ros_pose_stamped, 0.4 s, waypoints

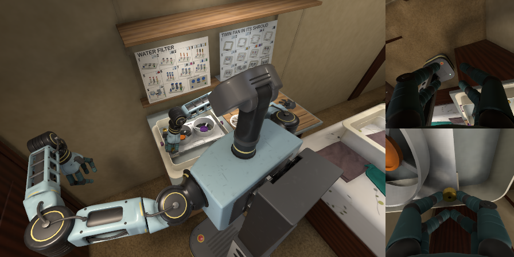R 438 73 75, 10 28 -96, -94 35 1, 18, tips 18 -17 131, 19 17 132, -19 7 127, -19 -6 127. L 452 445 177, -9 -15 -98, 86 -50 0, 33, tips 18 25 131, 19 -25 131, -19 -25 131, -19 25 131. Base. Camera -133 283 828, 59 -37 -72, -58 -81 -6
right_pose: {position: {x: 0.4378, y: 0.0734, z: 0.0752}, orientation: {x: -0.563, y: 0.813, z: 0.088, w: 0.121}}
right_gripper: {position: 0.0177}
right_thumb: {thumb_x: 0.0179, thumb_y: -0.0169, thumb_z: 0.1308}
right_index: {index_x: 0.0186, index_y: 0.0169, index_z: 0.1315}
right_middle: {middle_x: -0.0186, middle_y: 0.0067, middle_z: 0.1274}
right_ring: {ring_x: -0.0186, ring_y: -0.0065, ring_z: 0.1274}
left_pose: {position: {x: 0.4525, y: 0.4451, z: 0.1774}, orientation: {x: 0.863, y: 0.497, z: -0.077, w: 0.044}}
left_gripper: {position: 0.0330}
left_thumb: {thumb_x: 0.0185, thumb_y: 0.0247, thumb_z: 0.1312}
left_index: {index_x: 0.0186, index_y: -0.0245, index_z: 0.1309}
left_middle: {middle_x: -0.0186, middle_y: -0.0248, middle_z: 0.1310}
left_ring: {ring_x: -0.0186, ring_y: 0.0249, ring_z: 0.1311}
base: {forward: 0.0000, left: 0.0000, turn_left: 0.000}

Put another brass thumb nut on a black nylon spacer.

right_pose: {position: {x: 0.4471, y: 0.0657, z: 0.0746}, orientation: {x: -0.234, y: 0.959, z: 0.040, w: 0.153}}
right_gripper: {position: 0.0042}
right_thumb: {thumb_x: 0.0180, thumb_y: -0.0165, thumb_z: 0.1309}
right_index: {index_x: 0.0186, index_y: 0.0154, index_z: 0.1310}
left_pose: {position: {x: 0.4527, y: 0.4451, z: 0.1773}, orientation: {x: 0.863, y: 0.497, z: -0.077, w: 0.044}}
left_gripper: {position: 0.0326}
left_index: {index_x: 0.0186, index_y: -0.0246, index_z: 0.1309}
left_middle: {middle_x: -0.0186, middle_y: -0.0249, middle_z: 0.1310}
left_ring: {ring_x: -0.0186, ring_y: 0.0249, ring_z: 0.1310}
base: {forward: -0.0001, left: -0.0003, turn_left: 0.000}
